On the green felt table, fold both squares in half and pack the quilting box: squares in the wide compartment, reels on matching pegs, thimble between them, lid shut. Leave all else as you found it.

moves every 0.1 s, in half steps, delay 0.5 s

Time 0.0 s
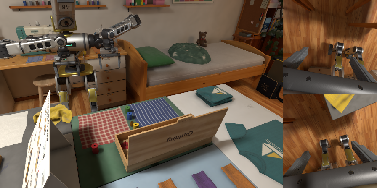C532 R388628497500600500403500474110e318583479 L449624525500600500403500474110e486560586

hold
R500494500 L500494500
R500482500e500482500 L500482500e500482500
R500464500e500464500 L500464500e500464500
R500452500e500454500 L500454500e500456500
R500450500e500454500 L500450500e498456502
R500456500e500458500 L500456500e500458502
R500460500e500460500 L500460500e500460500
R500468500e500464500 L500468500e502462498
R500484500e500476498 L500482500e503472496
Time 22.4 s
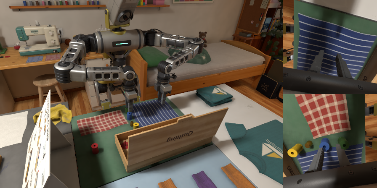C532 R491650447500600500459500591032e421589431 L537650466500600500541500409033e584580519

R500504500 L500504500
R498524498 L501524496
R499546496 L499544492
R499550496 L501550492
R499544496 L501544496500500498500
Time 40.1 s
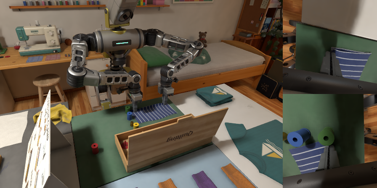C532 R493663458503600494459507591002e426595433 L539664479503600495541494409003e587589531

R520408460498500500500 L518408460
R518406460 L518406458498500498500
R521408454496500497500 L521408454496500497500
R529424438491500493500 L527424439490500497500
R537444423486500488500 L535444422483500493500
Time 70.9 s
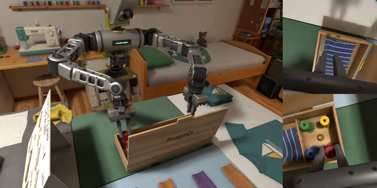C532 R485645390514594469409500459027e411580430 L564639425501600500541500409018e569581497

R500516502
hold
hold
hold
R500500500500500502510
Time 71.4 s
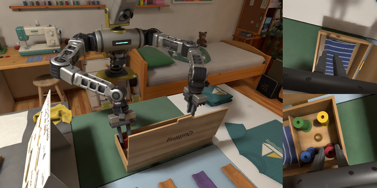C532 R485654390514594469409500459027e412585431 L564639425501600500541500409018e569581497

R500500500500500502504
R500500500500500500500
hold
R500484500
R500452500
R501440518
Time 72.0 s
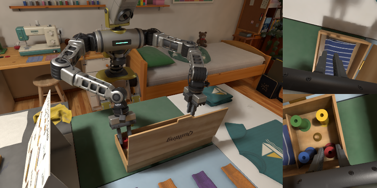C532 R485654390513594469409499459031e412585431 L564639425501600500541500409018e569581497

R505454549
R508480574
R509502590
R508514596
R508516598
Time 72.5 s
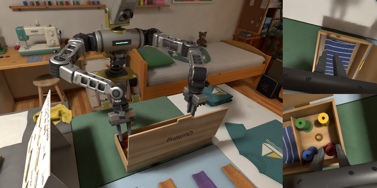C532 R486646392514594469409500459031e410581430 L564639425500600500541500409018e569581497

R508516596502500500509
R510516596
R507512576
R503506535
R501502506
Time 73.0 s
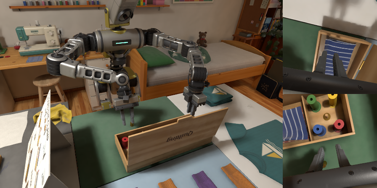C532 R488646416514594468409500459031e410580430 L564639425500600500541500409018e569581497

hold
R500500500500500500500
hold
hold
hold
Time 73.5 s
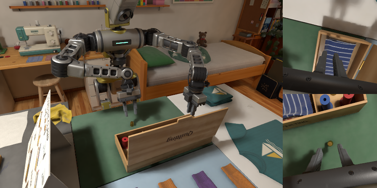C532 R489648431514594469409500459040e413582430 L564639425501600500541500409018e569581497

R503518496
R503536492
R503544490
R505542491
R505540491
R503534492
R501520494
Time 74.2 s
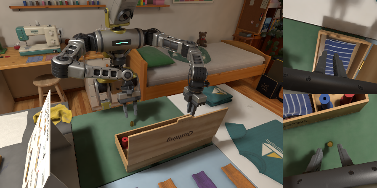C532 R490652430514594469409500459040e414584431 L564639425501600500541500409018e569581497

hold
R502500500
R500500502500500498473
R500500500
hold
